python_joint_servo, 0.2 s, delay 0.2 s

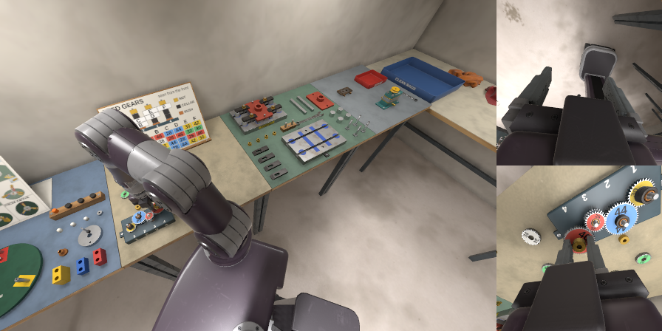R joints 13 31 37 91 0 21 -133, 422 -271 83, 0 0 -100, 86 50 0, 28. L joints 18 17 5 126 0 32 -18, 357 284 237, 0 0 -100, 0 -100 0, 94. Torso joints 820. Base. Head -72 54. Camera -35 -69 826, 18 -55 -81, -95 -30 0
right.servo_j([0.224, 0.539, 0.644, 1.594, -0.003, 0.368, -2.318])
right.gripper.move(0.028)
left.servo_j([0.311, 0.291, 0.084, 2.202, 0.001, 0.566, -0.312])
left.gripper.move(0.094)
torso.move(0.820)
base.move(0.000, 0.000, 0.000)
head.move(-1.263, 0.950)

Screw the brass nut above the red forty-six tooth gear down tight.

right.servo_j([0.225, 0.538, 0.643, 1.596, 0.000, 0.366, -2.436])
right.gripper.move(0.000)
